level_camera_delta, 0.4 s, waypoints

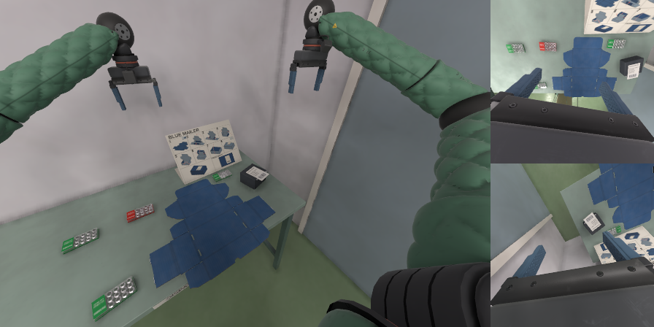R 227 134 678, 0 100 0, -93 0 -38, 110. L -380 178 616, 0 100 0, 93 0 38, 110. Base. Camera 1527, 0 59 81, 100 0 0

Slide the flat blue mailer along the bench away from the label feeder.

R497500500500500500500 L497501500500500500500 B470471517
